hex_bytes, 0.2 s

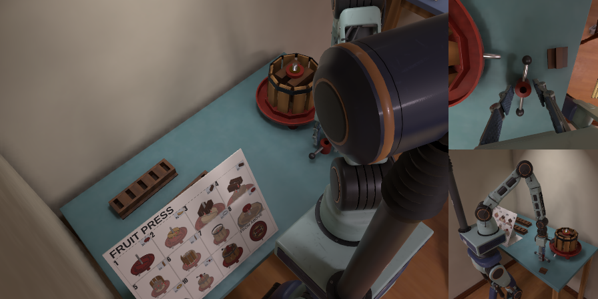R 257 1097 776, 1 100 0, 89 0 -45, 52. Base. Camera 1919, -5 82 57, 100 7 0

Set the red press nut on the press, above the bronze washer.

7F87FE8128008008009FC800800800
